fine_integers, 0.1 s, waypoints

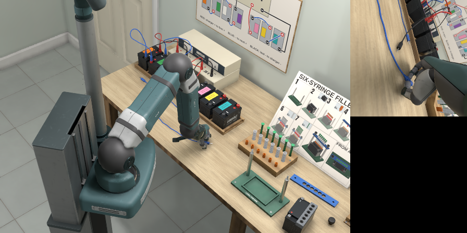R 299 467 777, 35 2 -94, 5 100 4, 0, tips 18 35 105, 19 57 107, 6 43 64. Base. Camera 411 -911 2226, -13 72 -68, 98 20 2
29876,46664,77738,822,27821,489,1,1776,3525,10527,1911,5709,10686,637,4342,6371,0,0,0

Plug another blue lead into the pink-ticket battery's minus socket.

30163,46714,77742,-2621,24676,1381,0,1818,3955,10350,1952,5273,10468,637,4444,6301,32,1,-1
